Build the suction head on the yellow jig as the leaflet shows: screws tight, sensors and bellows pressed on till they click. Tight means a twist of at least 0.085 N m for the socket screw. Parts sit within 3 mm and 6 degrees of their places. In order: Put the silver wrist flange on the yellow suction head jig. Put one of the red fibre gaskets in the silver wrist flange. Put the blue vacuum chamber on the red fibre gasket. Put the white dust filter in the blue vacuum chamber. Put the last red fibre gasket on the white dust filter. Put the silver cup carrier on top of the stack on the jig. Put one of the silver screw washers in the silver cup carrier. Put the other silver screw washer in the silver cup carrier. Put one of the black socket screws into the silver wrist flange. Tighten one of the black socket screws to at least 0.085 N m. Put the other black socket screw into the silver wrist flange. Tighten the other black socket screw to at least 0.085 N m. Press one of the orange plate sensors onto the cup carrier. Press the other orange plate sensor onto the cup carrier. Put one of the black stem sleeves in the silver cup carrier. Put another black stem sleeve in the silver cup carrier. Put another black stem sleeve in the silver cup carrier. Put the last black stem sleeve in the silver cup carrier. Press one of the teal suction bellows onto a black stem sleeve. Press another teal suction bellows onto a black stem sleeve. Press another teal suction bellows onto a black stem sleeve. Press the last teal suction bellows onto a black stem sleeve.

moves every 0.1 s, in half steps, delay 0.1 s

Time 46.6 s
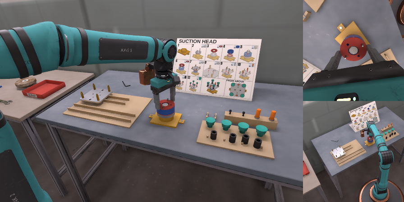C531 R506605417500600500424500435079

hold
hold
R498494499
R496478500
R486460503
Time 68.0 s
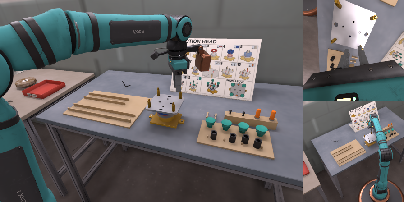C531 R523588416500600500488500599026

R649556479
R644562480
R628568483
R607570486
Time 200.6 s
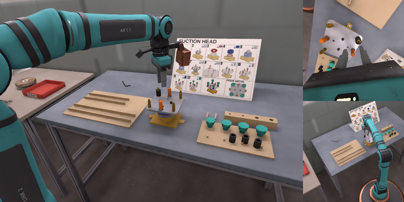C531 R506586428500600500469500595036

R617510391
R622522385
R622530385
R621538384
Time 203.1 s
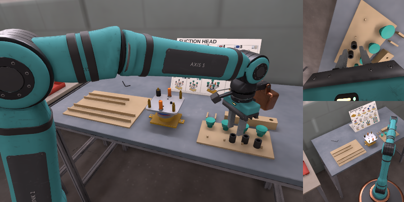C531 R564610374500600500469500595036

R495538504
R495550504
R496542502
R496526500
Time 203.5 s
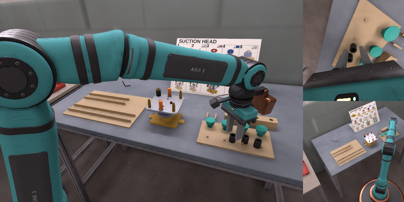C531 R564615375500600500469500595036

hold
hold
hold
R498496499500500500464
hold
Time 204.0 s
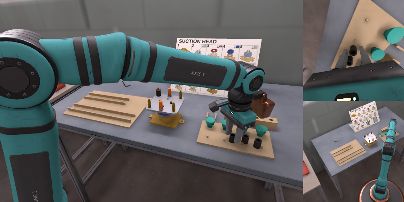C531 R564619375500600500469500595036

hold
hold
R497494501
R497476501
R496452500
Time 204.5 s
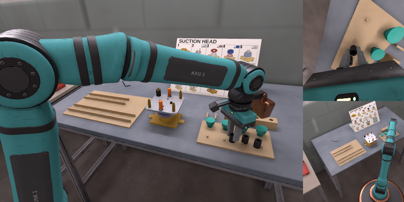C531 R564619374500600500469500595021

R489432503
R476420509
R447416526
R415412539
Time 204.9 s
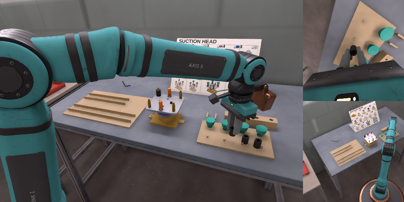C531 R563610375500600500469500595021

R385416554
R366424561
R357432565
R353440567
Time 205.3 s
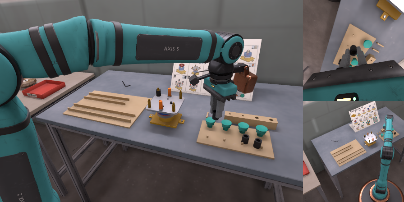C531 R546596383501600500469500595021

R352446569
R351450570
R349452569
R350456568
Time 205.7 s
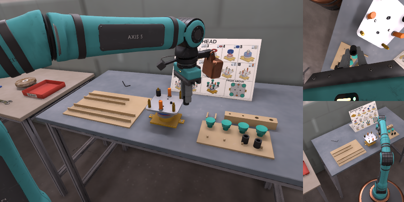C531 R522586395501600500469501595021

R358464563
R373478558
R406498543
R437520529
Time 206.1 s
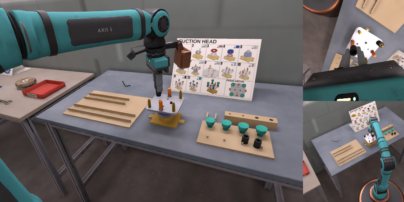C531 R498580406501600500469501595021

R468532513
R485534505
R496526500
R498516499
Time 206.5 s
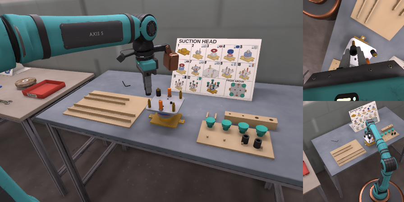C531 R490584410500600500469500595021

R500508500
R498504499
hold
hold
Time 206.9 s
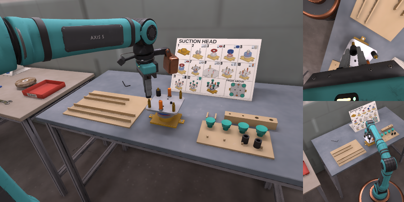C531 R490587410500600500469500595021

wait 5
R499498497
hold
hold
R499504497
R499508497
R499514497
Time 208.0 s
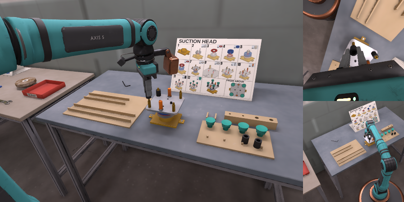C531 R490588410500600500469500595021

R499516497
R501518498
R501520498
R498524499
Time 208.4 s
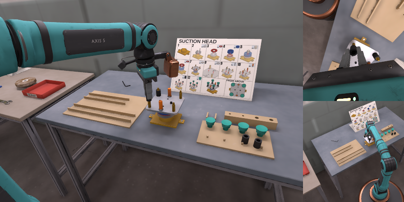C531 R490591409500600500469500595021

R498528499
R498532499
R498530499
R499524497
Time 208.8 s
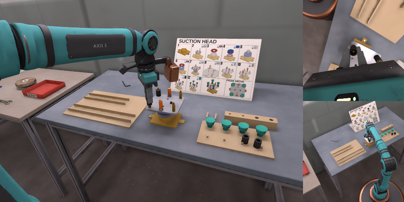C531 R490596410500600500469500595021

R499518497
hold
hold
R498500499
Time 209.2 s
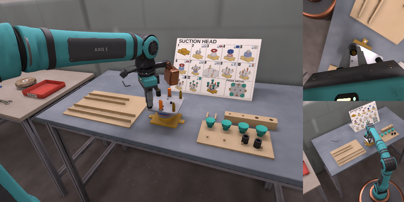C531 R490599410500600500469500595021

hold
hold
R498500499500500500515
hold
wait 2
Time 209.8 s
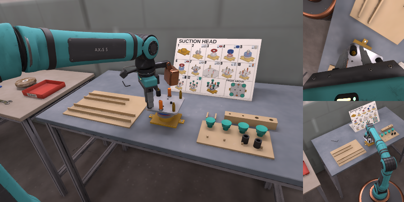C531 R490599410500600500469500595036

R499484497
R499462497
R505442496
R514432492500502500500
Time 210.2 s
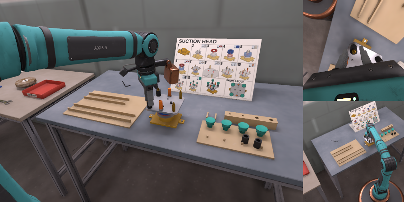C531 R490596409500600500469500595036

R540440480
R576454465500506500500
R611474449500506500500
R638494437500508500500
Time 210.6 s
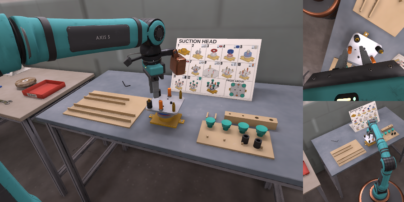C531 R496587407500600500470500595036

R652510432500508500500
R657524428498510499500
R658532426498510499500
R658538426499510497500
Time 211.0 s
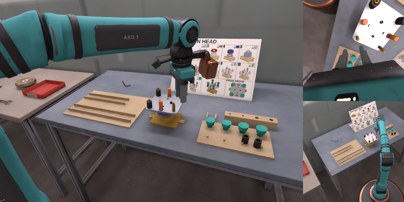C531 R524588395499600500476499597036

R657540428499510497500
R656542429499510497500
R653546430498508499500
R650548432498508499500
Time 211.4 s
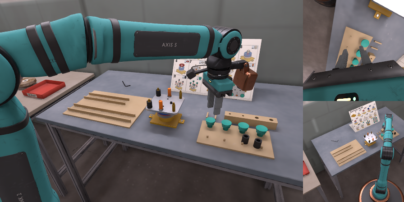C531 R550595382499600501482499598036

R631550440498508499500
R600550451
R564546469499504497500
R531542484
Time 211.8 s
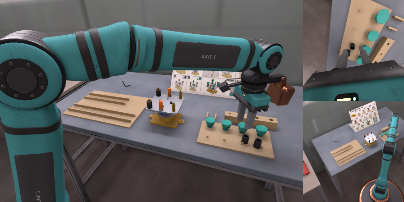C531 R572604373499600500486499599036

R510534495
R500522500
R497510501
R497504501
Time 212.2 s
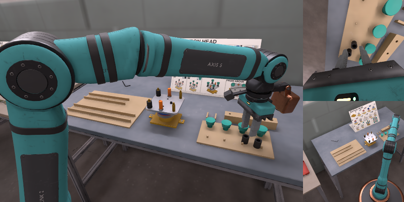C531 R575610371500600500486500599036

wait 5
R497496501
hold
hold
R494518501
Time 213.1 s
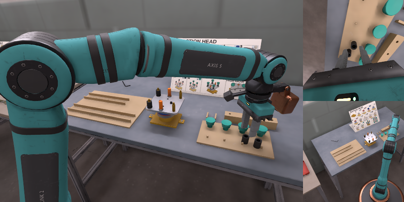C531 R575610372500600500486500599036

R493538503
R495548504
R496542502
R497524501
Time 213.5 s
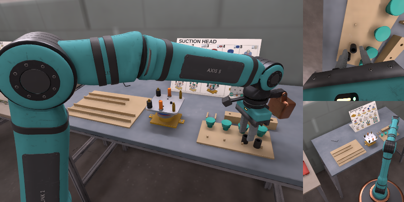C531 R574616372500600500486500599036

hold
R498500499
hold
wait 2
R498496499500500500464
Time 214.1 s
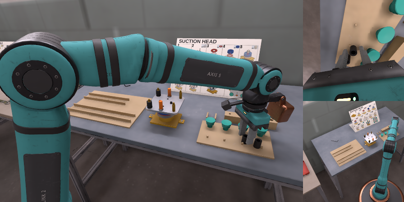C531 R574619372500600500486500599036

hold
hold
hold
R497494501
R497474501
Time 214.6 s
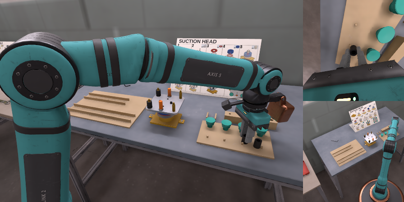C531 R574619372500600500486500599021

R496452502
R490434505
R481426516
R456420541
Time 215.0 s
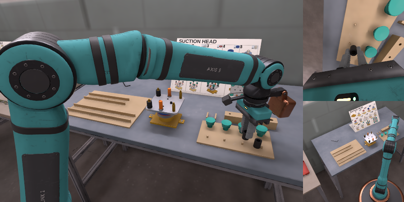C531 R574613373500600500486500599021

R431418566
R407420590
R395426602
R388430609
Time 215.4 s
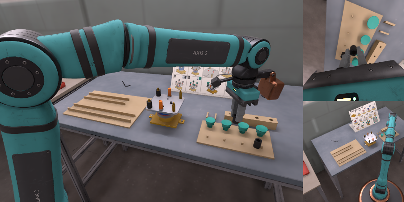C531 R564600382500600500486500599021

R386436613
R385440615
R385446615
R387452611
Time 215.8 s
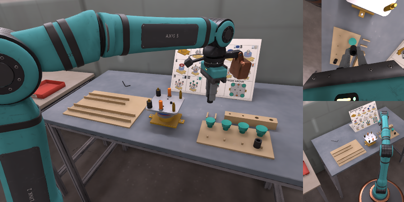C531 R546589401500600500486500599021

R392460603
R413478585
R434496561
R463516534
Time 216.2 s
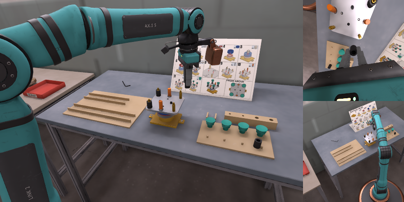C531 R528582419500600500486500599021

R483526516
R495524504
R498516499
R498506499
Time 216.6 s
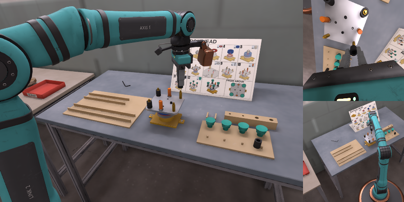C531 R524586423500600500486500599021

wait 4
R498498499
hold
hold
hold
R498502499
R498508499
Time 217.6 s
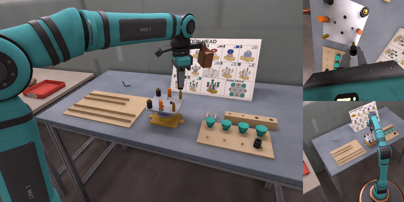C531 R524587423500600500486500599021

R500514500
R498518499
R498520499
R498520499
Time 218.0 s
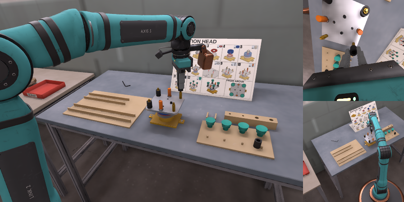C531 R524589424500600500486500599021

R498522499
R498526499
R498530499
R498530499
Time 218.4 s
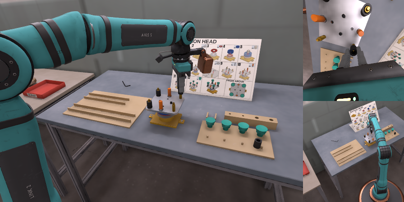C531 R524593424500600500486500599021

R498524499
R498516499
R498508499
hold
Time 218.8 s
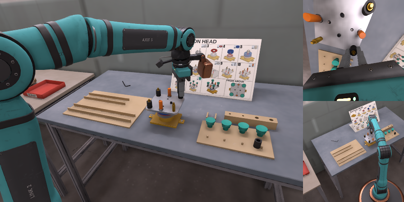C531 R524598424500600500486500599021

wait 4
R498500499
hold
hold
R498500499500500500515
hold
hold
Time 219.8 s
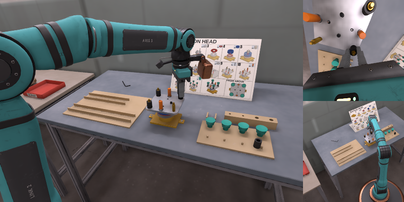C531 R524599424500600500486500599029

hold
R498486499
R498464499
R500446496
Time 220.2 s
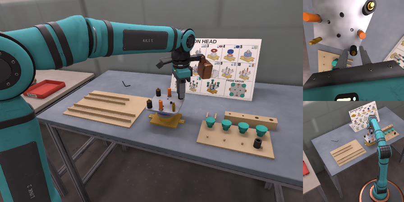C531 R524598424500600500486500599036

R502438492
R517444480
R539458460
R567476433
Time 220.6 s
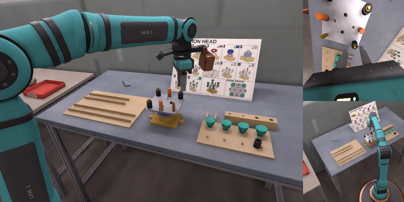C531 R525589422500600500486500599036

R589496409
R606512394
R612522386
R616530384
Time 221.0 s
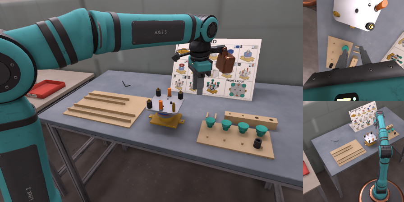C531 R541588407499600501486499599036

R616534384
R614536384
R614540384
R611542388
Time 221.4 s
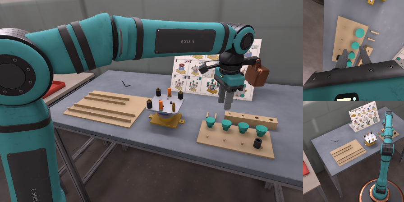C531 R561594387499600501486499599036

R607544392
R592546408
R569546430
R542544455
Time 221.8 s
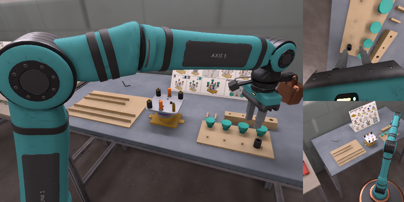C531 R578602370499600501486499599036

R518540478
R504530493
R498520499
R498512499
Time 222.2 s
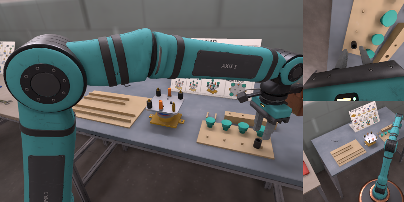C531 R582609366500600500486500599036

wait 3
R497496501
hold
hold
R497494501
hold
